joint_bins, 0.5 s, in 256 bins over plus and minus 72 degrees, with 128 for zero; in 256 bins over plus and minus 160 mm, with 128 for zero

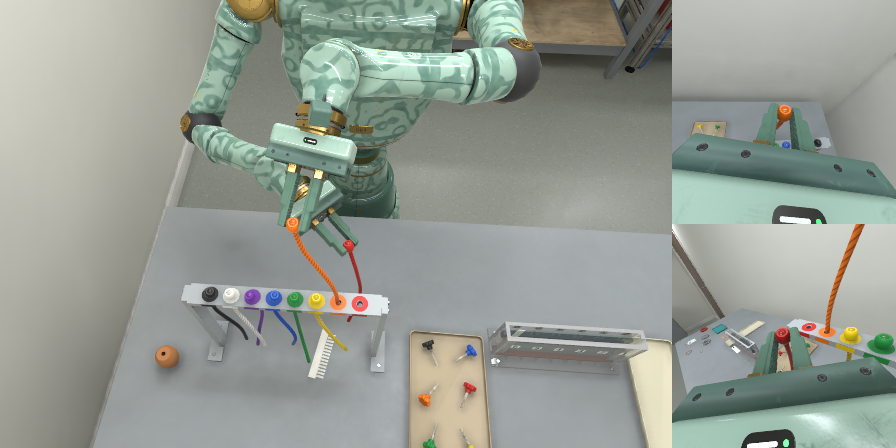R joints 35 29 -46 113 36 -35 -153, 526 -14 370, 69 71 -14, 71 -70 0, 18. L joints 108 2 -82 76 76 -88 -90, 608 -83 584, 83 -19 -52, -23 -97 -1, 18. Torso joints 442. Base. Camera 919 -1 1109, -51 -4 -86, -8 100 0

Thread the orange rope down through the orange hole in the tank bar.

128 128 128 128 128 128 128 1 126 125 127 127 125 128 131 0 128 128 128 128
